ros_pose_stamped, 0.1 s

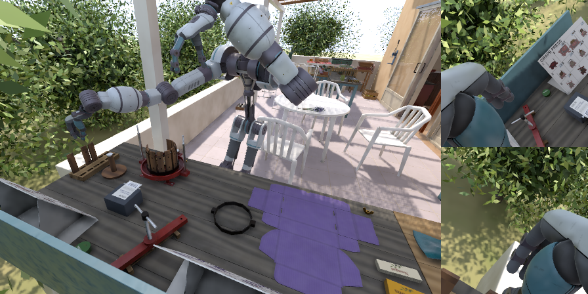R 982 -417 215, 3 -8 -100, 38 -92 9, 22, tips 21 37 153, 30 79 154, 6 79 154. L 693 202 634, 0 0 -100, -100 0 0, 119, tips 21 14 152, 30 -130 154, 6 -130 154. Base. Camera 1220 819 743, -66 -57 -49, -66 75 4
right_pose: {position: {x: 0.9820, y: -0.4170, z: 0.2152}, orientation: {x: 0.980, y: 0.196, z: 0.009, w: 0.042}}
right_gripper: {position: 0.0220}
right_thumb: {thumb_x: 0.0212, thumb_y: 0.0365, thumb_z: 0.1531}
right_index: {index_x: 0.0297, index_y: 0.0787, index_z: 0.1542}
right_middle: {middle_x: 0.0055, middle_y: 0.0792, middle_z: 0.1543}
left_pose: {position: {x: 0.6930, y: 0.2020, z: 0.6336}, orientation: {x: -0.707, y: 0.707, z: 0.001, w: 0.000}}
left_gripper: {position: 0.1190}
left_thumb: {thumb_x: 0.0215, thumb_y: 0.0136, thumb_z: 0.1519}
left_index: {index_x: 0.0299, index_y: -0.1296, index_z: 0.1536}
left_middle: {middle_x: 0.0058, middle_y: -0.1301, middle_z: 0.1545}
base: {forward: 0.0000, left: 0.0000, turn_left: 0.000}

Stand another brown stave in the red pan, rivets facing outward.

right_pose: {position: {x: 0.9847, y: -0.4177, z: 0.1972}, orientation: {x: 0.980, y: 0.196, z: 0.009, w: 0.042}}
right_gripper: {position: 0.0223}
right_thumb: {thumb_x: 0.0213, thumb_y: 0.0360, thumb_z: 0.1531}
right_middle: {middle_x: 0.0056, middle_y: 0.0786, middle_z: 0.1543}
left_pose: {position: {x: 0.6932, y: 0.2018, z: 0.6336}, orientation: {x: -0.707, y: 0.707, z: 0.001, w: 0.000}}
base: {forward: 0.0000, left: 0.0002, turn_left: 0.000}
